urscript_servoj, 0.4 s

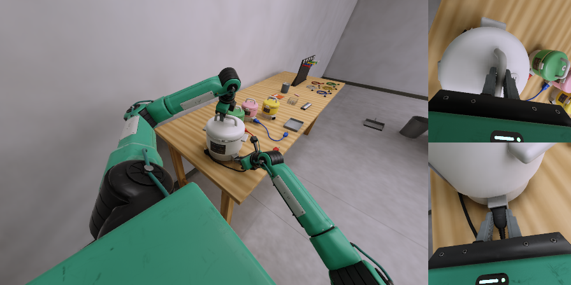R joints 54 -16 -70 67 -122 53 -17, 517 382 838, 6 74 -67, 100 -7 1, 23. L joints 54 74 -37 111 -114 111 143, 519 528 1019, 16 30 -94, 86 43 28, 14. Torso joints 589. Camera 105 70 1388, 47 59 -65, 79 -62 0
servoj([0.9365, -0.2824, -1.2238, 1.1647, -2.1344, 0.9224, -0.2976]) # right
rq_move(201) # right
servoj([0.9469, 1.2846, -0.6453, 1.9352, -1.9911, 1.9351, 2.4989]) # left
rq_move(223) # left
set_torso([0.589])

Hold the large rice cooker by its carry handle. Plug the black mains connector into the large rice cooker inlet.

servoj([0.9419, -0.2621, -1.2201, 1.2006, -2.1258, 0.9401, -0.2930]) # right
rq_move(140) # right
servoj([0.9551, 1.2780, -0.6472, 1.9362, -1.9880, 1.9518, 2.4950]) # left
rq_move(254) # left
